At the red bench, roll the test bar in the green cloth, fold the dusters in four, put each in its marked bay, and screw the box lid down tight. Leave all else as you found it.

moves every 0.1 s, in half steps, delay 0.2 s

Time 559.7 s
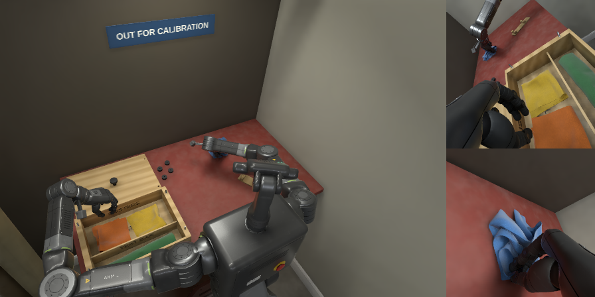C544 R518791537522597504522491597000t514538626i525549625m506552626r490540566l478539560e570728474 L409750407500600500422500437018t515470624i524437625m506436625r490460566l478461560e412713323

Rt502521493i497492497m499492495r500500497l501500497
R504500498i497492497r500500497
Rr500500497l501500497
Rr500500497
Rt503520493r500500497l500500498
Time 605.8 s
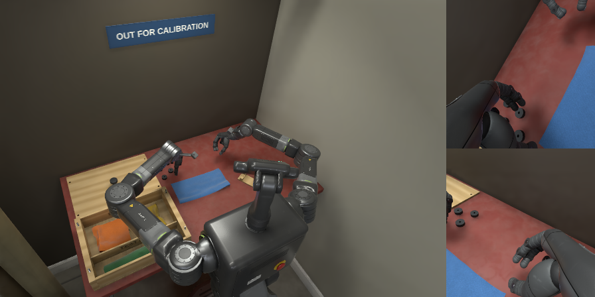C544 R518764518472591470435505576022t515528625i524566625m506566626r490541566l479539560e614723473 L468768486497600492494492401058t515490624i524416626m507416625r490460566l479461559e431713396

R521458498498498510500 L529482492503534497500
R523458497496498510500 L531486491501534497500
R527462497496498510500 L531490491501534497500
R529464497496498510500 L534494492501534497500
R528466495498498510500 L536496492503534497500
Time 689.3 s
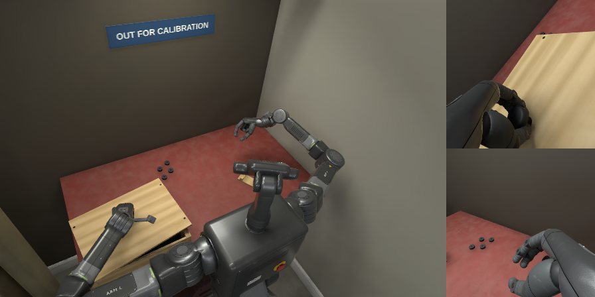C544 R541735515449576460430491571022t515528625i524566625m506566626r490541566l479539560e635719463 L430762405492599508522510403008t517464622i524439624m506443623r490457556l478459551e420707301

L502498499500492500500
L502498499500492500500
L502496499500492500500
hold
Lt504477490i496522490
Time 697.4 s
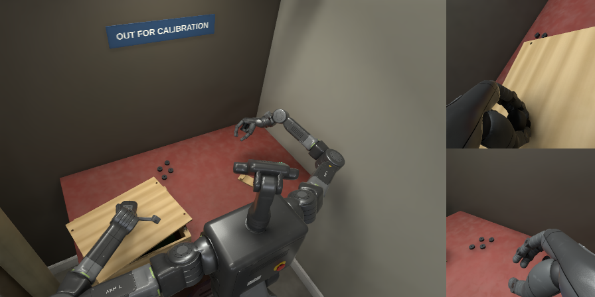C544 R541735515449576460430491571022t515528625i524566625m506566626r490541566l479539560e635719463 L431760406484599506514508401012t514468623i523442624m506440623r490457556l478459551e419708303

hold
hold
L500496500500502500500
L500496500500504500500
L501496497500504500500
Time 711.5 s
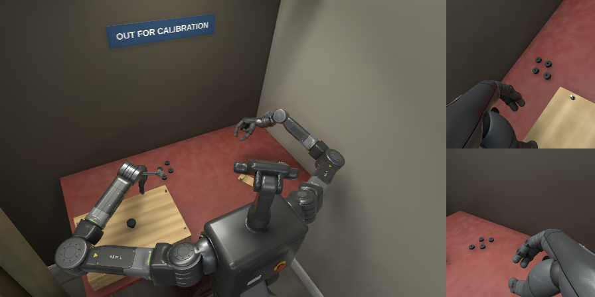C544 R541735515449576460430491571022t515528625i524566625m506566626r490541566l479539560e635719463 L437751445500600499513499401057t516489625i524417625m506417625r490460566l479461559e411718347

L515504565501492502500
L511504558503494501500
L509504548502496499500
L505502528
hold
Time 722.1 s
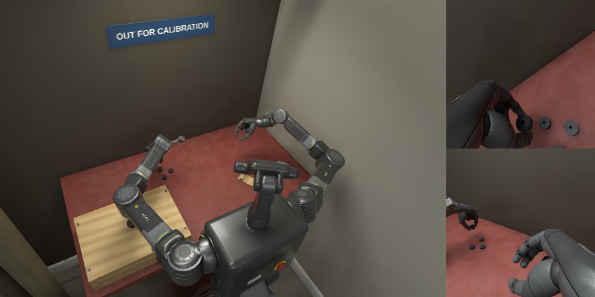C544 R541735515449576459430491571022t515528625i524566625m506566626r490541566l479539560e636719463 L442766498500600501553501415011t515472624i515435625m507455563r490457556l478459550e435720399

L446462414e444482419
L442468409e448490413
L440470408e454488411
L436478405e460488410
L434480406
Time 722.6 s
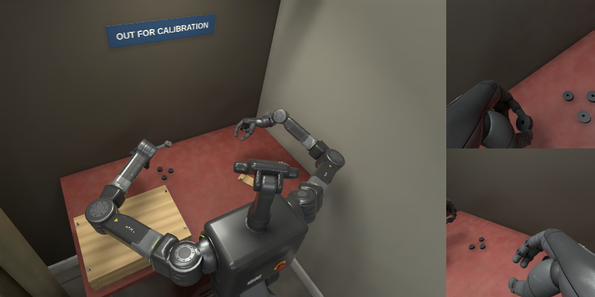C544 R541735515449576459430491571022t515528625i524566625m506566626r490541566l479539560e636719463 L430756477500600501553501415011t515472624i515435625m507455563r490457556l478459550e419715379

L433484407
L433490407
L434496411
L435496412
L439500417
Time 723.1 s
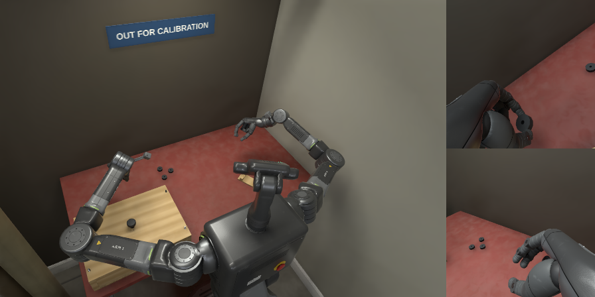C544 R541735515449576460430491571022t515528625i524566625m506566626r490541566l479539560e636719463 L413752453500600501553501415011t515472624i515435625m507455563r490457556l478459550e411714354

L443502422
L447504427
L449504430
L454506437
L459506444
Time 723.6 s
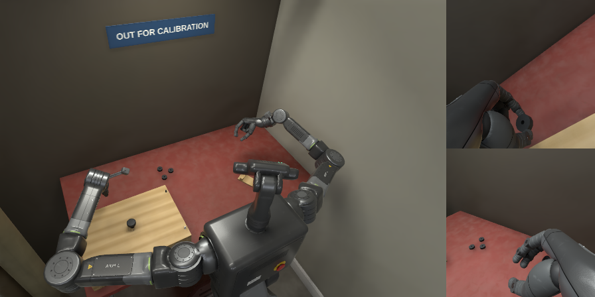C544 R541735515449576459430491571022t515528625i524566625m506566626r490541566l479539560e635719463 L397753432500600501553500415011t515472624i515435625m507455563r490457556l478459550e410713332

L464508450
L469506457
L472508460
L476508464
L479508470
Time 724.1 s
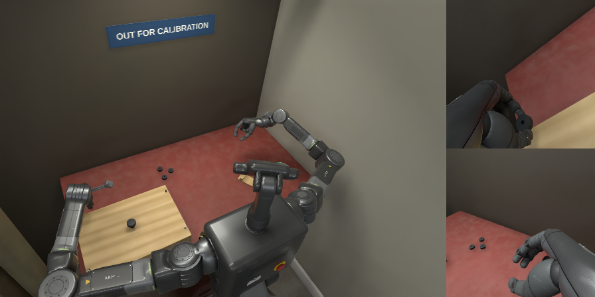C544 R541735515449576460430491571022t515528625i524566625m506566626r490541566l479539560e635719463 L387755418500600501553500415011t515472624i515435625m507455563r490457556l478459550e413712320

L481508471
L485508474
L486508478
L490506480
L490506480
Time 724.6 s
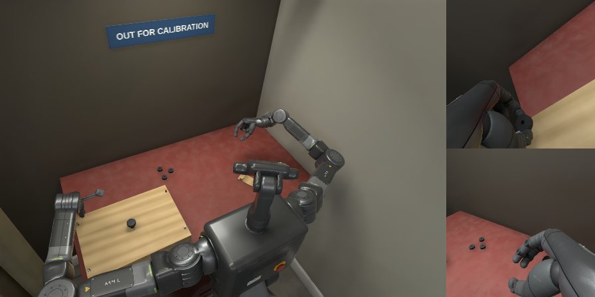C544 R541735515449576460430491571022t515528625i524566625m506566626r490541566l479539560e635719463 L381757410500600501553500415011t515472624i515435625m507455563r490457556l478459550e415711314

L489506483
L491506484
L492506486
L493504488501500502500
L496502491
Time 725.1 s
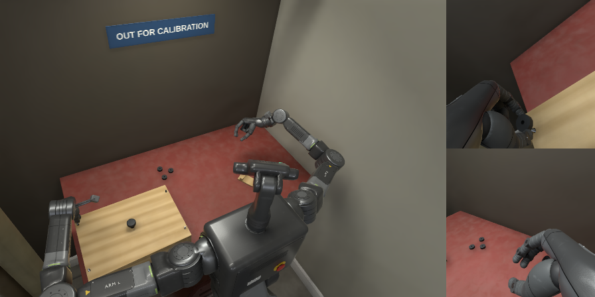C544 R541735515449576460430491571022t515528625i524566625m506566626r490541566l479539560e635719463 L378759406501600501553500415011t515472624i515435625m507455563r490457556l478459550e416710310

hold
hold
hold
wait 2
L502498504t500490497i502510497
hold
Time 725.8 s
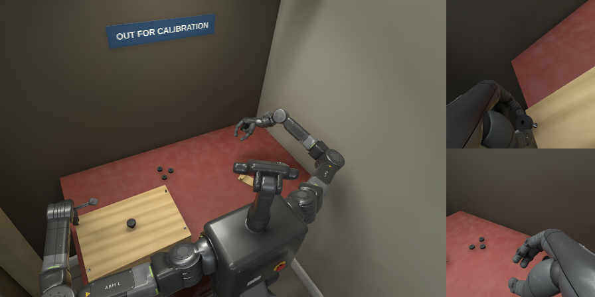C544 R541735515449576460430491571022t515528625i524566625m506566626r490541566l479539560e635719463 L377760404500600501553501415011t515472624i515435625m507455563r490457556l478459550e416710309

hold
hold
L498504501
L498512501497502499500
L498516501
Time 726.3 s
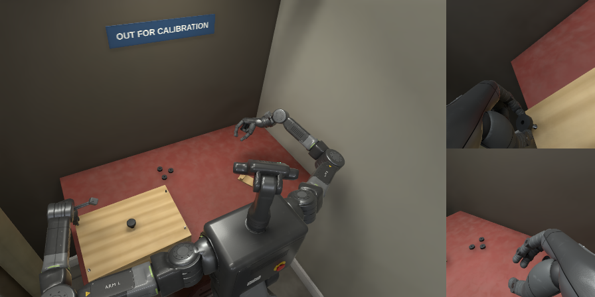C544 R541735515449576460430491571022t515528625i524566625m506566626r490541566l479539560e635719463 L377760405500600501553501415011t515472624i516436625m507455563r490457556l478459550e416710310

L500512500
L500510500
L502506499
hold
hold
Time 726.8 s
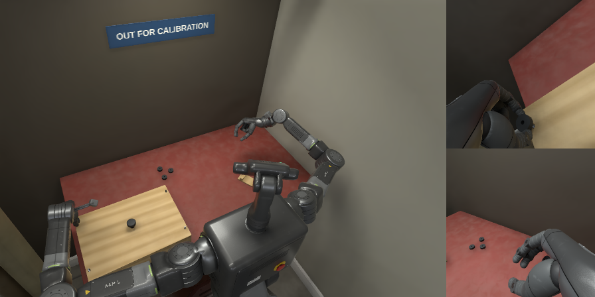C544 R541735515449576460430491571022t515528625i524566625m506566626r490541566l479539560e635719463 L376764405500600500552500414011t515472624i516436625m507455563r490457556l478459550e416711311

hold
L500500500
L500500500501498502500
L502502499
L502502499
hold
L500500500
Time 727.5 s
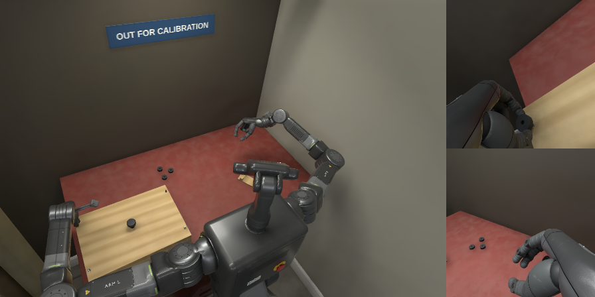C544 R541735515449576460430491571022t515528625i524566625m506566626r490541566l479539560e635719463 L376765405500600500552500415011t515472624i516436625m507455563r490457556l478459550e416711310

L500502500
Lt502490498
L502500499
L502500499
L502502499
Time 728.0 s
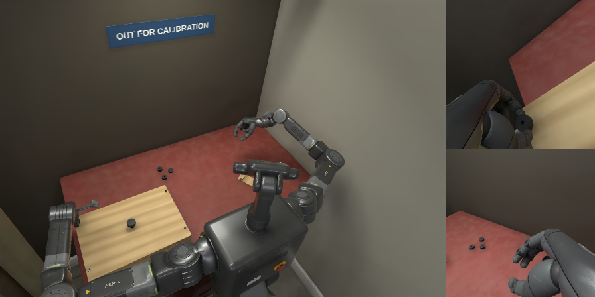C544 R541735515449576460430491571022t515528625i524566625m506566626r490541566l479539560e635719463 L376765405500600500553500415011t515472624i516436625m507455563r490457556l478459550e416711311

hold
hold
L502500499
hold
L502502499
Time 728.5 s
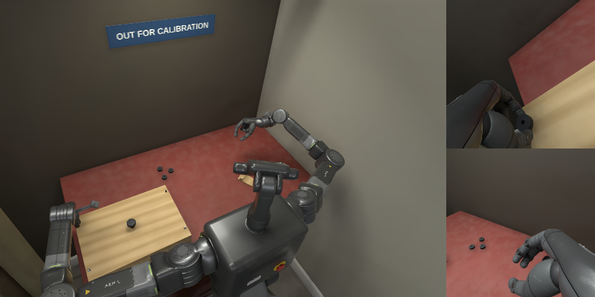C544 R541735515449576460430491571022t515528625i524566625m506566626r490541566l479539560e635719463 L376766405500600500553500415011t516472624i516436625m507455563r490457556l478459550e416711311

hold
hold
hold
hold
hold
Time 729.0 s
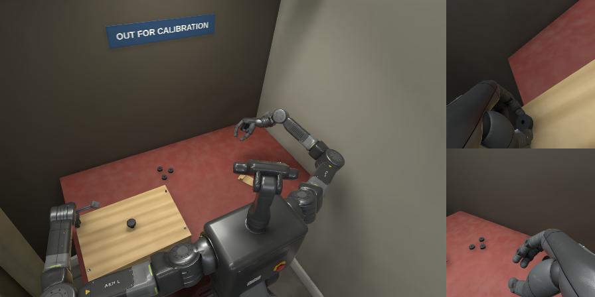C544 R541735515449576460430491571022t515528625i524566625m506566626r490541566l479539560e635719463 L377767405500600500553500415011t516472624i516436625m507455563r490457556l478459550e416711311

L500500500
hold
L502502499
hold
hold
L502500499
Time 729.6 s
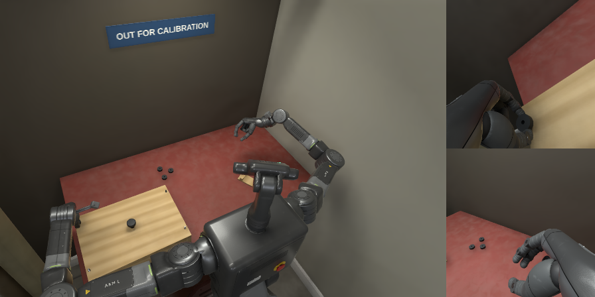C544 R541735515449576460430491571022t515528625i524566625m506566626r490541566l479539560e635719463 L377767405500600500553500415011t516472624i516436625m507455563r490457556l478459550e416711311

hold
L502502499
L502496499
L502496499
hold
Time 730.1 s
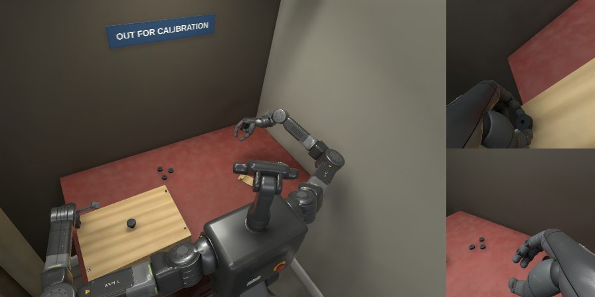C544 R541735515449576460430491571022t515528625i524566625m506566626r490541566l479539560e635719463 L376768405500600500553500415011t515471624i516435625m507455563r490457556l478459550e416711311

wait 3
Lt501492498i501507498m500500501r500500501l500500501
Lt500502500i500498500m500500502
Lt500505500i500495500m500500503r500501502l500501502
Lr500501502
Lt501503500i499498500m500500502r500501502l501501502
Lt502501500m500500502r500500502
hold
Lt501497500i500503500m500500502l500500501
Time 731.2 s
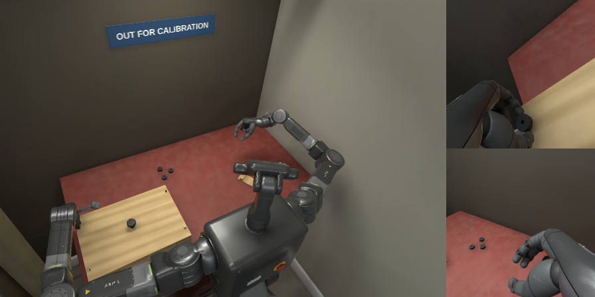C544 R541735515449576460430491571022t515528625i524566625m506566626r490541566l479539560e635719463 L377767405500600500553500415018t516476624i515430625m507455567r490458559l478460553e416711311

Lt500492499i501508499r500500501
Lt500487498i502513498
Lt498488498i502512498r500500501l501500501
Lt497490498m500500501
Li503511497
Lt496489498i504511497
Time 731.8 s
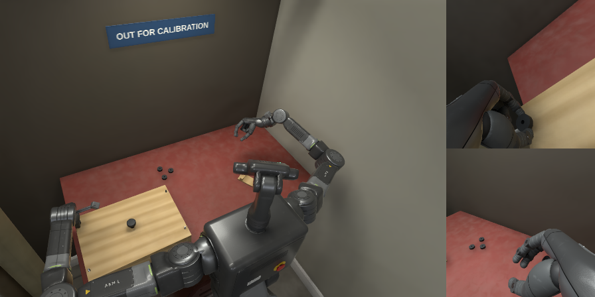C544 R541735515449576460430491571022t515528625i524566625m506566626r490541566l479539560e635719463 L377767405500600500553500415011t516471624i516435625m507455568r490458560l478460555e416711311

Lt495488497i505512496
Lt495487497i505512496r500500501
Lt496486498i504513497
Lt497485498i502513497
Li500513497
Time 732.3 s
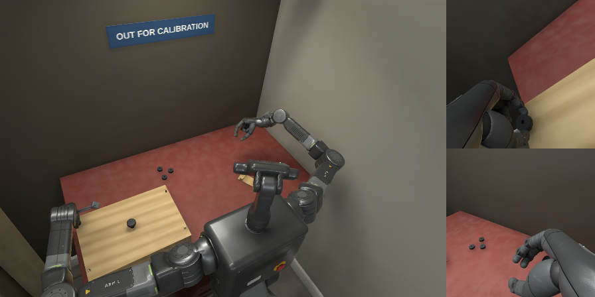C544 R541735515449576460430491571022t515528625i524566625m506566626r490541566l479539560e635719463 L377767405500600500553500415009t508470624i523437625m507455569r490458561l479460555e416711311

Lt496496500i503503500
Lt496499500i504500500
Lt495500500i504498500
Lt499503499i501497499
Lt506507500i495493500
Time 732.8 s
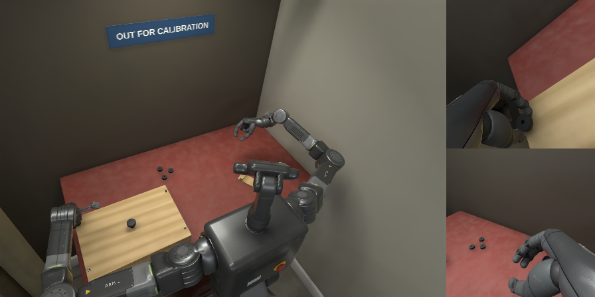C544 R541735515449576460430491571022t515528625i524566625m506566626r490541566l479539560e635719463 L377767405499600500553500415004t500467624i531440625m507455569r490458561l479460555e416711311

Lt513508500i487492500
Lt516507500i484494500
Lt512502499i489499499
Lt507495499i496505499
Lt502489498i500511498
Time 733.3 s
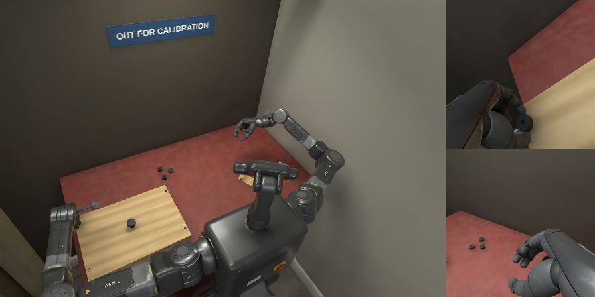C544 R541735515449576460430491571022t515528625i524566625m506566626r490541566l479539560e635719463 L377767405500600500553500415017t513475624i517431625m507455569r490458561l479460555e416711311

Lt500488498i501513498
Lt498489498
Lt497489498i502511498
Lt497489497i504511497
Lt496488497i505512497
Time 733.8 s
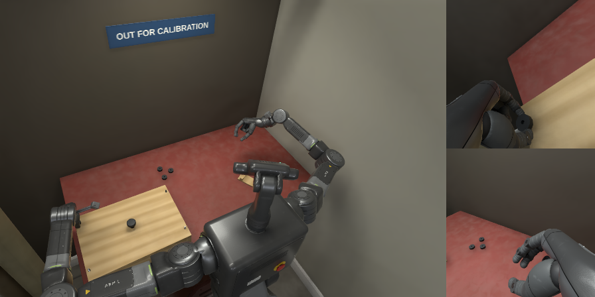C544 R541735515449576460430491571022t515528625i524566625m506566626r490541566l479539560e635719463 L377767405500600500552500415012t516471624i515434625m507455569r490458561l479460555e416711311

Lt495487497i506512497
Lt495486498i505513497
Lt497485498i504514497
Lt498485498i501514497
Lt500485498
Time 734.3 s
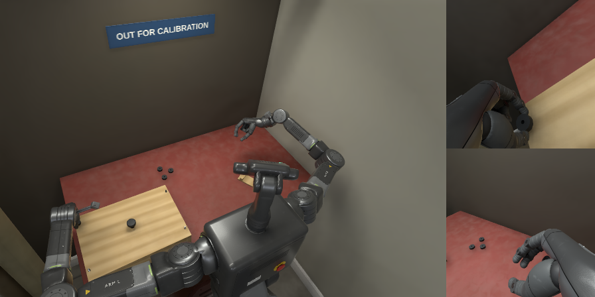C544 R541735515449576460430491571022t515528625i524566625m506566626r490541566l479539560e635719463 L377767405500600500553500415009t507470625i524437626m507455569r490458561l479460555e416711311

Lt496497499i503502499
Lt495500499i504499499
Lt497502499i504498499
Lt502505500i498494500
Lt510508500i490492500
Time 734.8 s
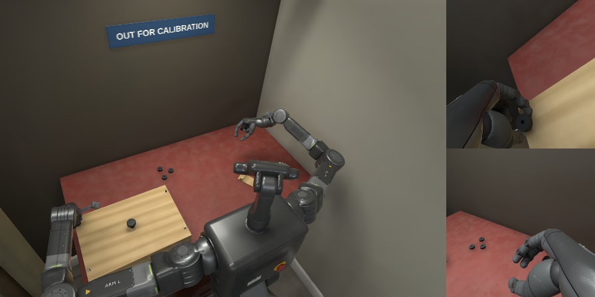C544 R541735515449576460430491571022t515528625i524566625m506566626r490541566l479539560e635719463 L377767405500600500553500415005t499467624i531439625m507455569r490458561l479460555e416711311

Lt516507500i485493500
Lt515504500i487497500
Lt509498500i493503500
Lt503492499i498509499
Lt501487498i501512498
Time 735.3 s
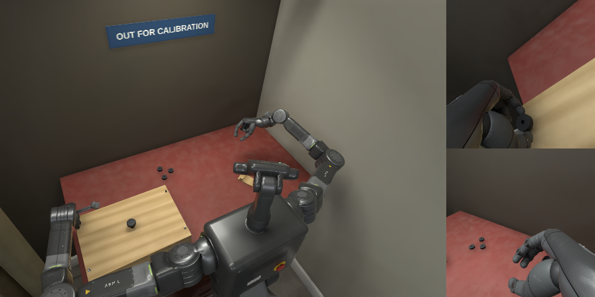C544 R541735515449576460430491571022t515528625i524566625m506566626r490541566l479539560e635719463 L377767405500600500553500415017t516475624i516431625m507455569r490458561l479460555e416711311

Lt498489497i502512497
Lt497489497
Lt496489497i503512497
Lt496489497i504512497
Lt496488498i505512497
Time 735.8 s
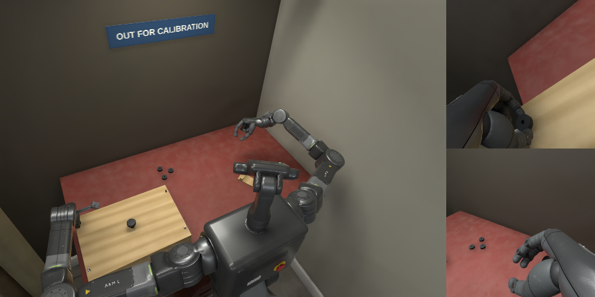C544 R541735515449576460430491571022t515528625i524566625m506566626r490541566l479539560e635719463 L377767405500600500553500415011t515471624i516434625m507455569r490458561l479460555e416711311

Lt496487498i505513497
Lt497486498i504513497
Lt498485498i502513497
Li501513497
Lt496497500i503503500
